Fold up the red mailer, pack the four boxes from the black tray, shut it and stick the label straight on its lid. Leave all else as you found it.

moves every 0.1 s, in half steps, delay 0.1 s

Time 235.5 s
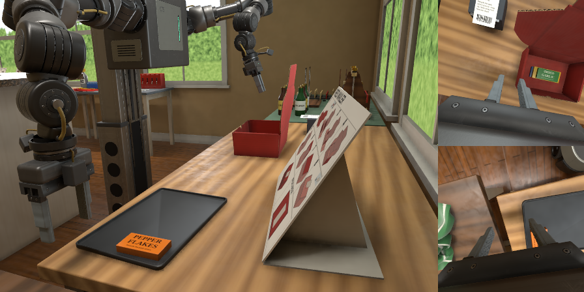C515 R430571378500600500536500593074e405473427 L546538601533594489468500405030e552443653

hold
hold
hold
hold
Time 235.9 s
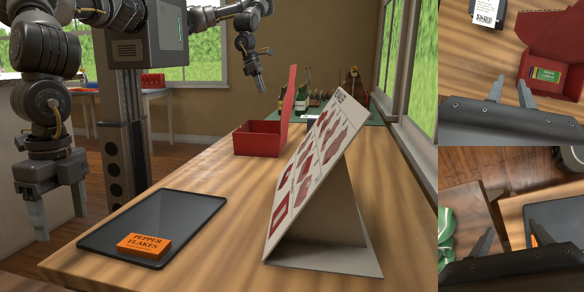C515 R430571378500600500535500594074e405473427 L546539601532594489468500405030e552443653

hold
R498500502
hold
hold
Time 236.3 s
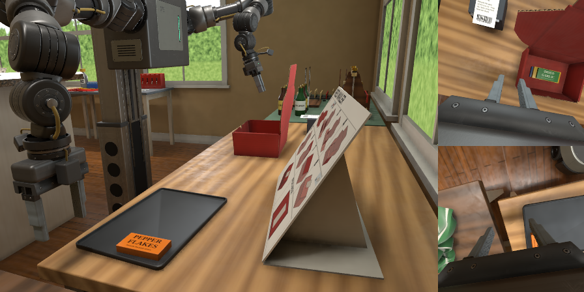C515 R429571378500600500535500594074e404472427 L546538601532594489468500405030e552443653

R498498500
hold
hold
R529500489
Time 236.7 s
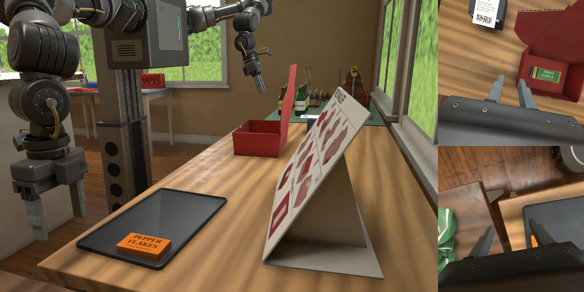C515 R429571378500600500535500593074e404472427 L546538601532594489468500405030e552443653

R553500480
R567500478
R555500480
R532498488
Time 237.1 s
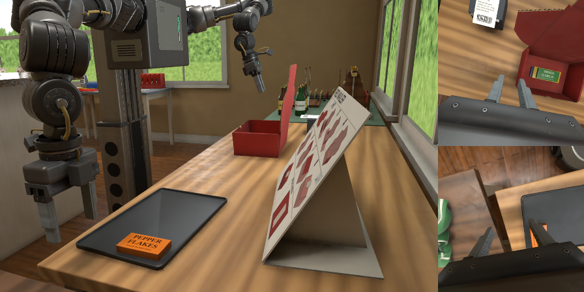C515 R438571375500600500535500593074e417479426 L546538601532594489468500405030e552443653

R511498496
hold
hold
hold
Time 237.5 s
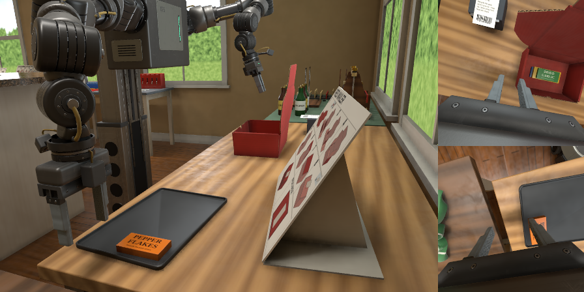C515 R441571374500600500535500594074e419480426 L546538601533594489468500405030e552443653

hold
hold
R502500500
hold
